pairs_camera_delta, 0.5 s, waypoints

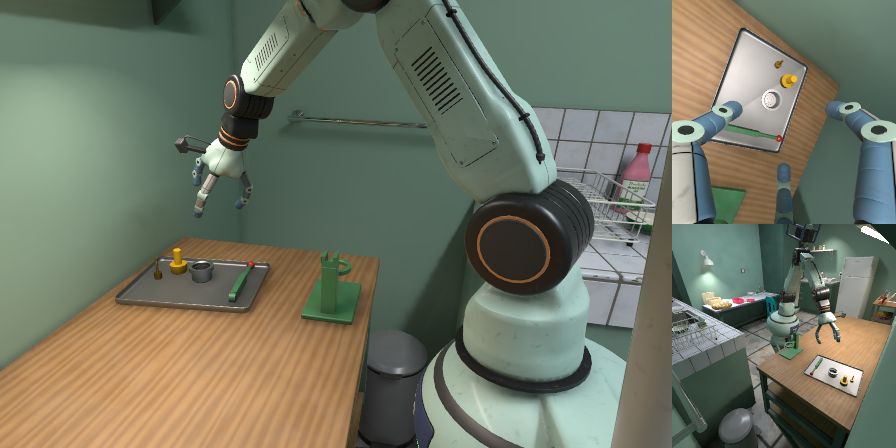R -272 -57 916, -43 71 55, 22 -51 83, 104, tips 0 -60 147, 52 30 146, -52 30 146. Base. Camera 1324, 4 -93 -36

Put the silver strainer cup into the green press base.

position x=-65 y=+78 z=+55 rotation rx=+3.4 ry=-10.8 rz=-3.8 grip=-43 thumb thumb_x=+0 thumb_y=+18 thumb_z=-1 index index_x=-26 index_y=-16 index_z=-3 middle middle_x=+26 middle_y=-15 middle_z=-3 | base forward=+0 left=+0 turn_left=+0.0
